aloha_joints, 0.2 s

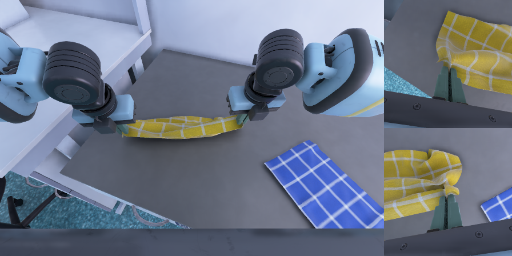R joints 110 38 -79 115 75 -93 69, 490 -137 897, 19 3 -98, 11 -99 0, 2. L joints 128 46 -101 124 81 -82 85, 458 183 896, 20 2 -98, 10 -99 0, 2. Torso joints 373. Base. Head 0 54. Camera 199 0 1265, 58 0 -81, 0 -100 0
[2.237, 0.799, -1.758, 2.167, 1.408, -1.428, 1.483, 0.02, 1.925, 0.657, -1.387, 2.004, 1.310, -1.628, 1.201, 0.02, 0.373, 0.000, 0.000, 0.000, -0.001, 0.951]

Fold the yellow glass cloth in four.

[2.234, 0.803, -1.794, 2.211, 1.369, -1.406, 1.530, 0.00, 1.900, 0.676, -1.401, 2.054, 1.277, -1.616, 1.231, 0.00, 0.375, 0.000, 0.000, 0.000, -0.001, 0.950]
